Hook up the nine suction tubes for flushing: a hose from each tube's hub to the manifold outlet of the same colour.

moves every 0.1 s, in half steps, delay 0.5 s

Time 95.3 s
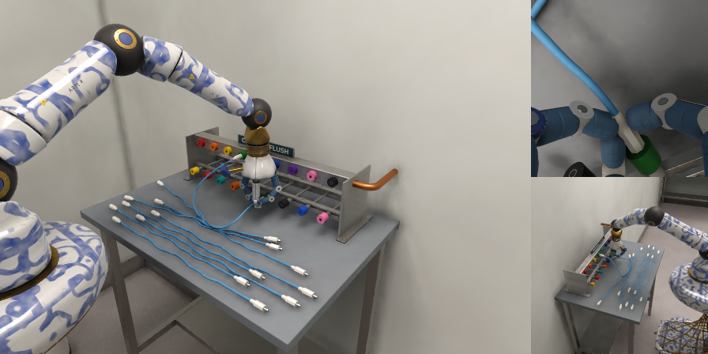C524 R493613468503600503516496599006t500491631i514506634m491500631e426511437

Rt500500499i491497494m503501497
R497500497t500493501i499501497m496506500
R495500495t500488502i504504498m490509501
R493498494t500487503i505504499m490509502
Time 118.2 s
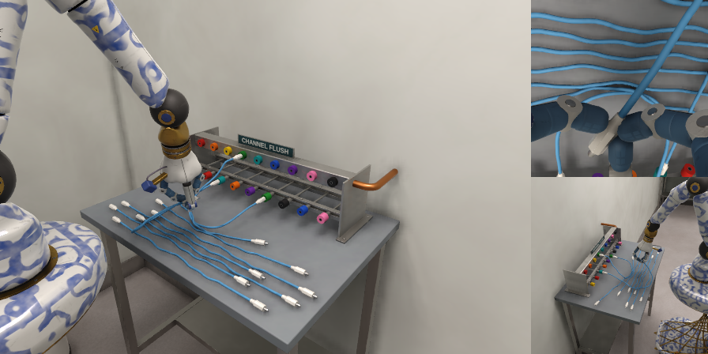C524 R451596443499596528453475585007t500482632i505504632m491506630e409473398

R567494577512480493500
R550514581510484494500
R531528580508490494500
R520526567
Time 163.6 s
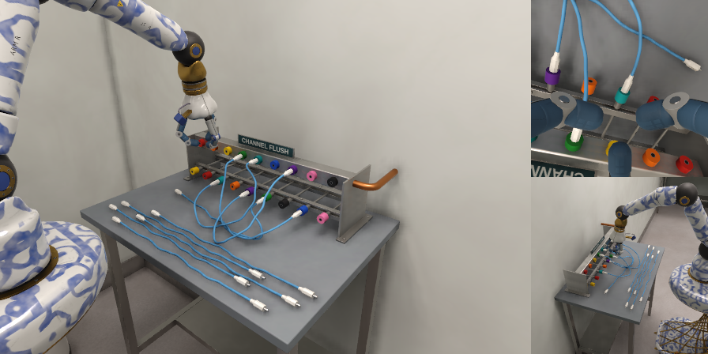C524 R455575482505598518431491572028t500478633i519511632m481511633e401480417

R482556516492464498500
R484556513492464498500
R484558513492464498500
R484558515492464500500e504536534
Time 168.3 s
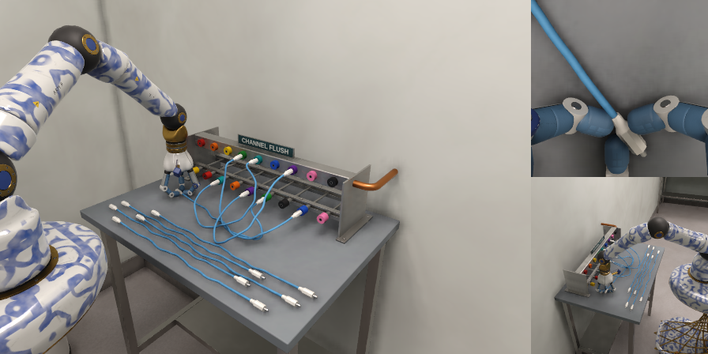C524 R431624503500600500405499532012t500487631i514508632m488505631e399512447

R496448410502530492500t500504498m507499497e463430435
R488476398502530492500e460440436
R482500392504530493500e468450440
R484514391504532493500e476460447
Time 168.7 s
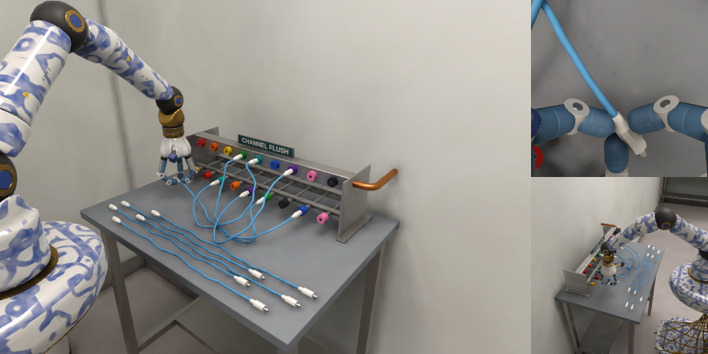C524 R432609496502600501407501538011t500487631i514507632m489504631e397501441

R497516390504532493500e486468451
R513514392504530493500e497472456
R536506400505530495500e510476459
R556498409505530495500
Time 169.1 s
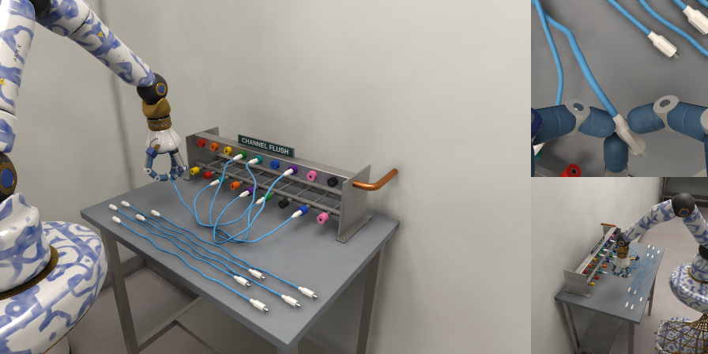C524 R431600477508600504418504557010t500488631i514507632m489504631e390485426

R570492417506530493500
R581488425506532493500
R587484433508532494500
R590482446508530494500
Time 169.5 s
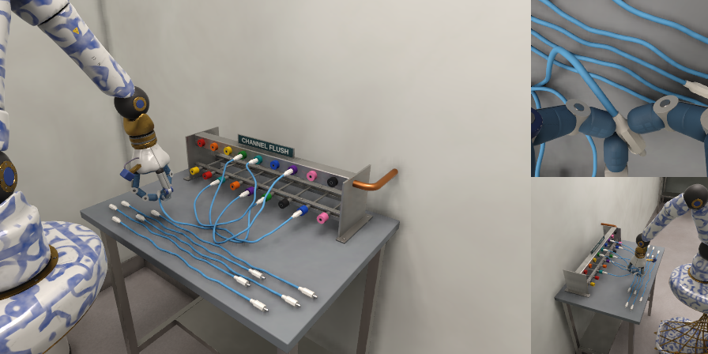C524 R432603453514599506433505574010t500488631i514507632m489503631e388477415

R591476482508530494500
R589472522508530492500
R576470560510530492500
R557472584512528495500m507499496e492528558
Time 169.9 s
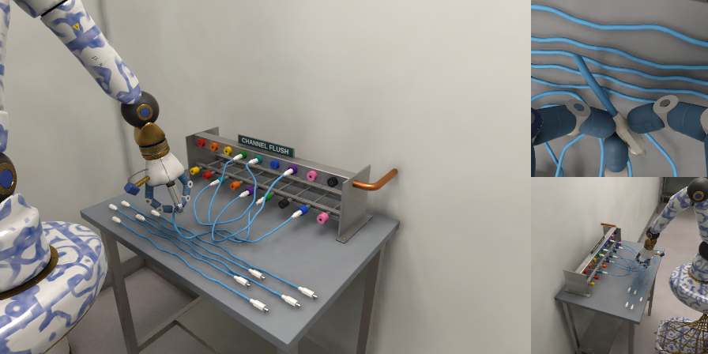C524 R447601436519598508453502588010t500488631i514507632m489503631e394473407

R548474595512528495500e486532564
R547474599512528493500
R553482594512528493500
R561492585514526495500
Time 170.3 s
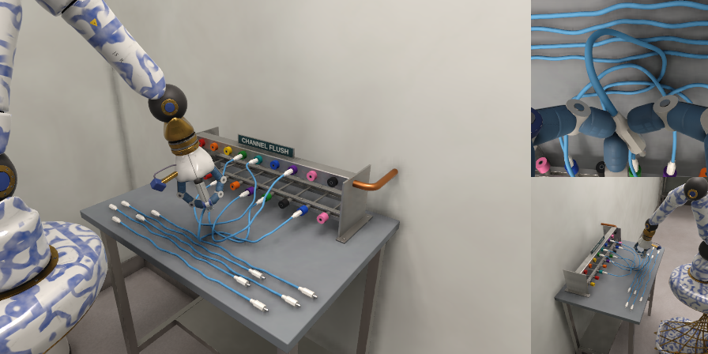C524 R467595435526596509474497597010t500488631i514507632m489503631e401474406

R571512569511520497500
R578528551507514496500
R563530536505508497500
R545520528
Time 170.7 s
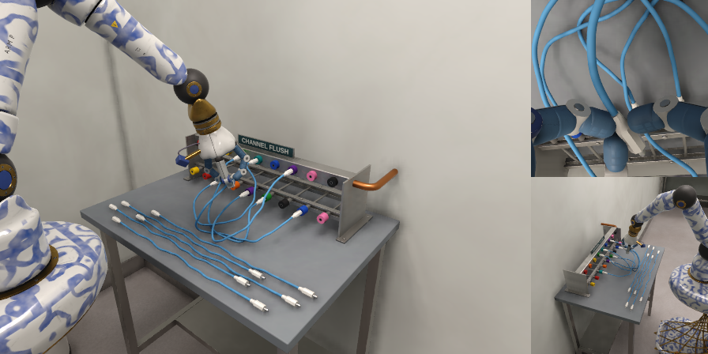C524 R478589455532594511495490599010t500488631i514507632m489503631e399481419

R523508514
R507502504
hold
hold
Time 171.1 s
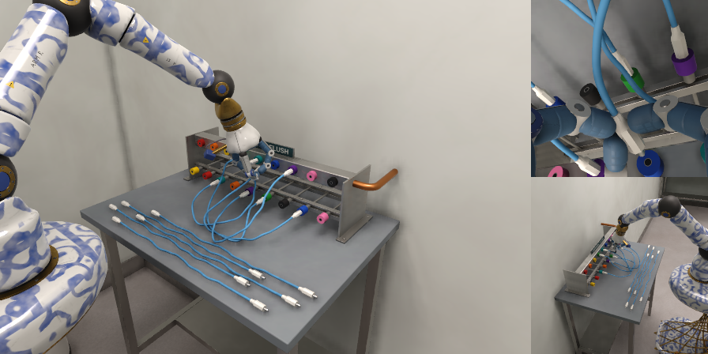C524 R494593469535593512509484598010t500489631i514507632m489503631e406493431

hold
R505498505e499506506
R508496508500498498500e500508506
R508498508e503506505
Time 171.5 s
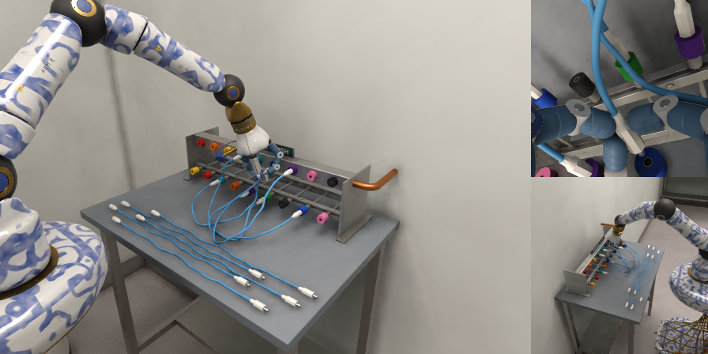C524 R498594472536593513509483598010t500489631i514507632m489503631e411497434

R507498506e503506503
R505498505e503506503
R503498505e503504503
R501496502e501500502
R500492502i490496495e498498500
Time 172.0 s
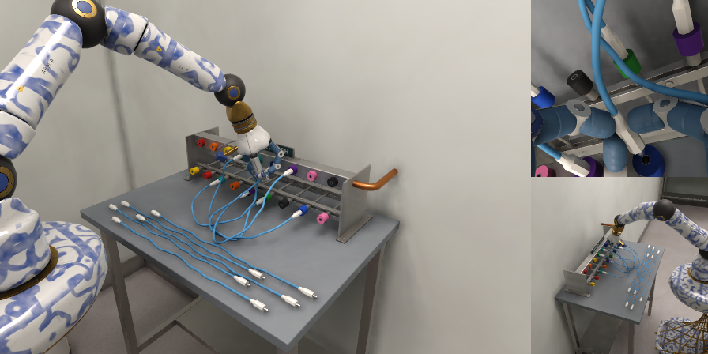C524 R499594473536592513509483598010t500489631i514507632m489503631e411498435

R498488501e496496499
R498486501
R500490502t500503499
hold
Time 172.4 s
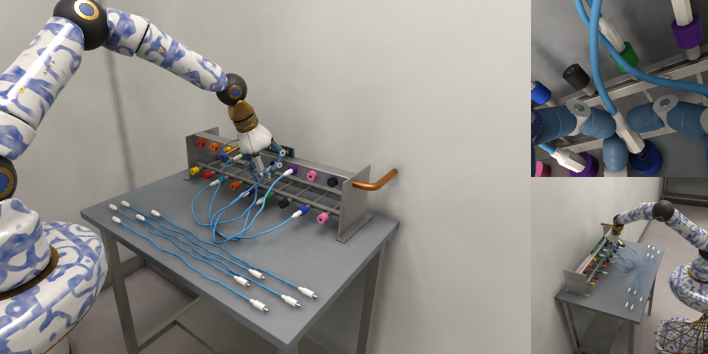C524 R500594474536592513508483598009t500489631i514507633m489503631e412499435

Ri489495494m507500496
hold
R501496504t500505498i487494492m509499495
R500496506t500510494i480490486m516496489
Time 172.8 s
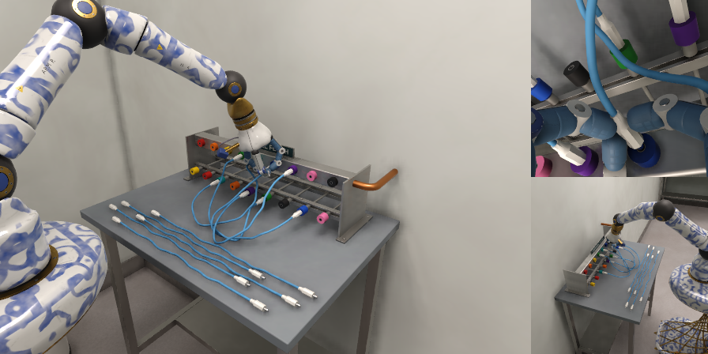C524 R499592474536592513508483598009t500489630i514507633m489502631e411498435

R502496509t500513490i476488480m520493483
R505496512t500514490i476488480m520494483
R509496515i476487480m519496484
R511496515
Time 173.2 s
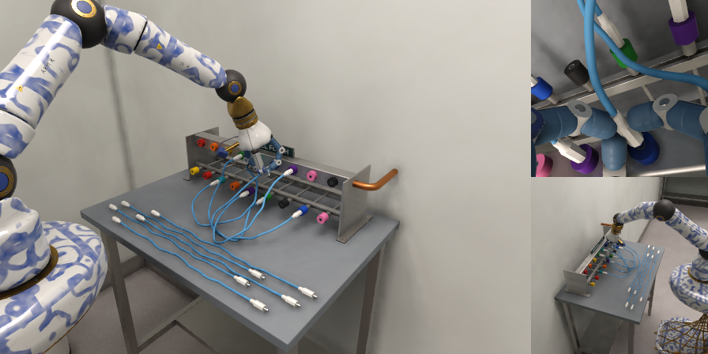C524 R499592474536592513508483598009t500489631i514507633m490501631e411498435

R513498516
R514498518
R515496520
R516496520
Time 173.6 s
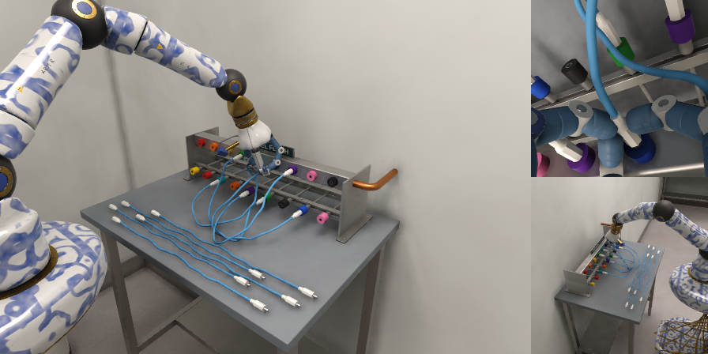C524 R499591475536592513508483598006t500490631i513507632m492497630e411499435

hold
hold
R506498510t500513492i479491486m516500488
R501498502t500511494i482493489m513501491
